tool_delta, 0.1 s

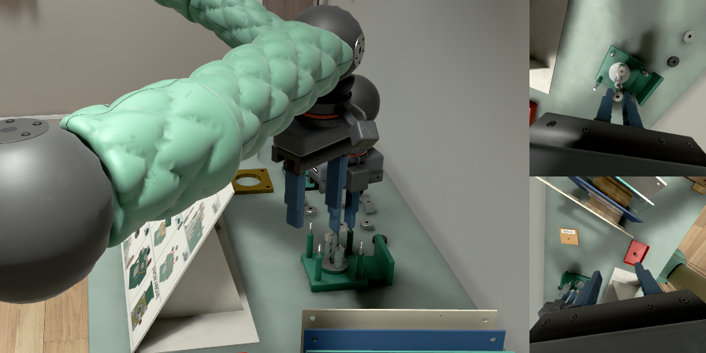R 73 533 938, 0 100 0, -72 0 -70, 58. L 142 728 1236, 0 100 0, 91 0 42, 17. Camera 845, 1 46 89, 100 -2 0

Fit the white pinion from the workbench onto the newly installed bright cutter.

R500500500 L501500508500500500494
